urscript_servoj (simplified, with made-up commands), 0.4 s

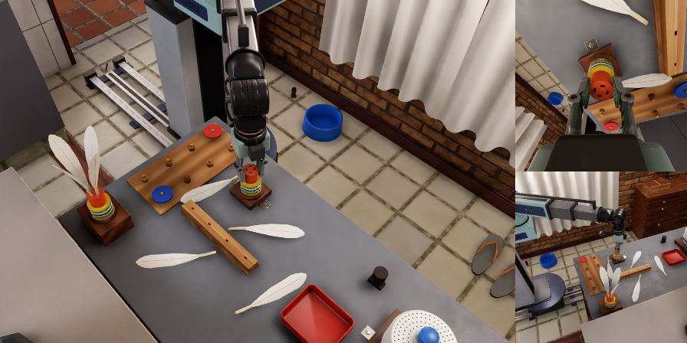R joints 38 91 121 121 0 -91 -16, 604 -432 90, 0 0 -100, -38 -93 0, 35. Torso joints 693. Base. Camera 1089 -887 915, -45 44 -78, 70 72 1
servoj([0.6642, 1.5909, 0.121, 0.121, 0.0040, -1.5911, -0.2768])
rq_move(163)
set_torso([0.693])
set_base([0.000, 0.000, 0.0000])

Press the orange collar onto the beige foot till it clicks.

servoj([0.6643, 1.5895, 0.121, 0.121, 0.0040, -1.5897, -0.2768])
rq_move(118)
set_base([0.000, 0.000, 0.0001])
